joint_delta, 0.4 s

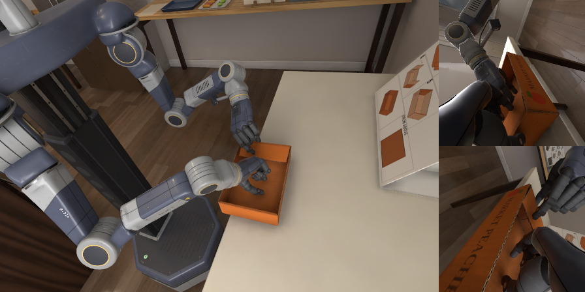R joints 19 35 -52 87 46 -63 -67, 533 21 14, 51 3 -86, -4 100 1, 18, tips 13 26 123, 14 74 124, 6 44 71, -10 40 62, -21 39 56. L joints 28 17 -18 105 55 -89 -94, 485 133 61, 56 -15 -81, 3 99 -16, 26, tips 15 -20 124, 14 -77 126, 6 -44 74, -10 -40 66, -22 -39 60. Torso joints 584. Base. Camera 661 -337 600, -38 59 -72, 91 36 -19

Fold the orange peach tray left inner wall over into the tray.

R499499498484499501494503t503495501i502498500m500500496r499501496l500501497 L500501500498500500500499t500500500i501503499m500500501r499500500l500500499 B500500500
